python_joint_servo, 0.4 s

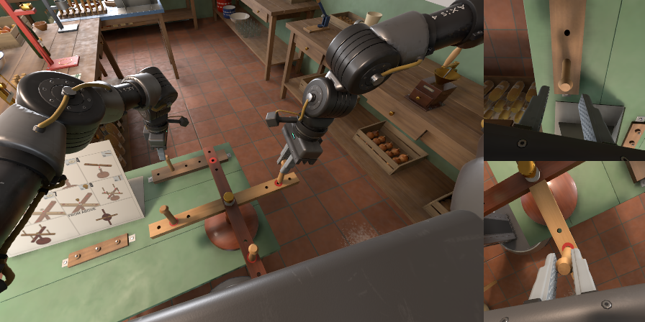R joints 120 44 -122 138 -53 5 98, 390 -216 275, 2 26 -97, 99 -12 -1, 19. L joints 92 -8 -134 43 -67 26 -132, 654 127 139, 2 17 -99, -99 13 0, 41. Torso joints 818. Base. Camera 121 -21 706, 58 -17 -80, -28 -96 0
right.servo_j([2.087, 0.768, -2.121, 2.402, -0.924, 0.095, 1.709])
right.gripper.move(0.019)
left.servo_j([1.610, -0.137, -2.332, 0.759, -1.164, 0.447, -2.296])
left.gripper.move(0.041)
torso.move(0.818)
base.move(0.000, 0.000, 0.000)

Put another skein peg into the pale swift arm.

right.servo_j([2.056, 0.761, -2.125, 2.394, -0.918, 0.065, 1.699])
right.gripper.move(0.011)
left.servo_j([1.611, -0.138, -2.331, 0.760, -1.165, 0.446, -2.295])
